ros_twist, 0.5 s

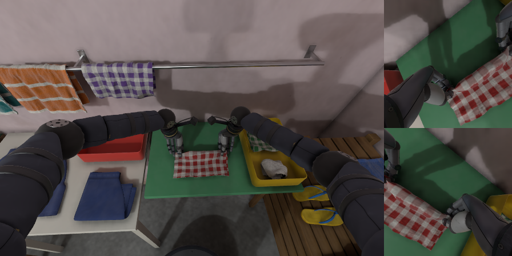R 551 -136 850, -54 8 -84, 84 11 -53, 0, tips 16 40 123, 22 52 126, 4 49 125, -12 49 121, -27 49 110. L 542 52 851, -52 -13 -84, -85 3 53, 0, tips 15 -40 123, 22 -53 125, 4 -50 125, -13 -45 121, -27 -48 109. Base. Head 0 50. Camera 127 0 1528, 64 0 -77, 0 -100 0

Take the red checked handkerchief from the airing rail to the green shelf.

right_twist: {linear: {x: 0.066, y: 0.002, z: -0.017}, angular: {x: 0.01, y: -0.12, z: -0.03}}
right_gripper: {position: 0.000}
right_thumb: {thumb_x: 0.000, thumb_y: 0.000, thumb_z: 0.000}
right_index: {index_x: 0.000, index_y: 0.000, index_z: 0.000}
right_middle: {middle_x: 0.000, middle_y: 0.000, middle_z: 0.000}
right_ring: {ring_x: 0.000, ring_y: 0.000, ring_z: 0.000}
right_little: {little_x: 0.000, little_y: 0.000, little_z: 0.000}
left_twist: {linear: {x: 0.067, y: 0.005, z: -0.016}, angular: {x: 0.00, y: -0.12, z: 0.03}}
left_gripper: {position: 0.000}
left_thumb: {thumb_x: 0.000, thumb_y: 0.000, thumb_z: 0.000}
left_index: {index_x: 0.000, index_y: 0.000, index_z: 0.000}
left_middle: {middle_x: 0.000, middle_y: 0.000, middle_z: 0.000}
left_ring: {ring_x: 0.000, ring_y: 0.000, ring_z: 0.000}
left_little: {little_x: 0.000, little_y: 0.000, little_z: 0.000}
cmd_vel: {linear: {x: 0.000, y: 0.000}, angular: {z: 0.000}}
head: {pan: 0.00, tilt: 0.00}
